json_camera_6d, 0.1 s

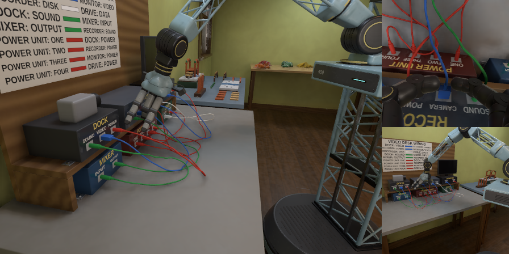R -163 -43 897, -36 84 41, -17 37 -91, 16, tips 0 -21 157, 30 124 158, 0 19 160, -30 125 157. Camera 421, 2 -93 -35
{"arm": {"position": [-0.163, -0.043, 0.897], "rotation": [0.917, 0.399, -0.006, -0.168, 0.372, -0.913], "gripper": 0.016, "thumb": [0.000, -0.021, 0.157], "index": [0.030, 0.124, 0.158], "middle": [0.000, 0.019, 0.160], "ring": [-0.030, 0.125, 0.157]}}

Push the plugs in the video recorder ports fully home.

{"arm": {"position": [-0.159, -0.049, 0.894], "rotation": [0.917, 0.398, -0.006, -0.168, 0.372, -0.913], "gripper": 0.016, "thumb": [0.000, -0.021, 0.157], "index": [0.030, 0.125, 0.157], "middle": [0.000, 0.019, 0.161], "ring": [-0.030, 0.125, 0.157]}}
